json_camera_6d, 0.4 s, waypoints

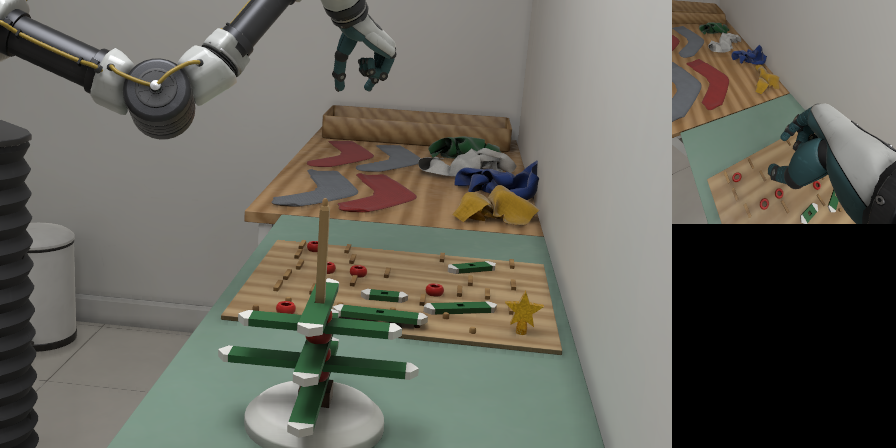R 32 -233 1551, -24 80 55, 87 -7 48, 24, tips 15 20 125, 15 74 126, 6 44 74, -10 41 66, -21 39 60. Base. Camera 513, 5 -96 -27
{"arm": {"position": [0.032, -0.233, 1.551], "rotation": [-0.425, -0.594, 0.683, 0.873, -0.070, 0.482], "gripper": 0.024, "thumb": [0.015, 0.020, 0.125], "index": [0.015, 0.074, 0.126], "middle": [0.006, 0.044, 0.074], "ring": [-0.010, 0.041, 0.066], "little": [-0.021, 0.039, 0.060]}, "base": [0.000, 0.000, 0.000]}

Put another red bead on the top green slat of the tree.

{"arm": {"position": [-0.003, -0.097, 1.624], "rotation": [-0.494, -0.573, 0.653, 0.835, -0.103, 0.541], "gripper": 0.024, "thumb": [0.015, 0.020, 0.125], "index": [0.015, 0.073, 0.126], "middle": [0.006, 0.044, 0.075], "ring": [-0.010, 0.040, 0.065], "little": [-0.022, 0.040, 0.059]}, "base": [0.000, 0.000, 0.000]}
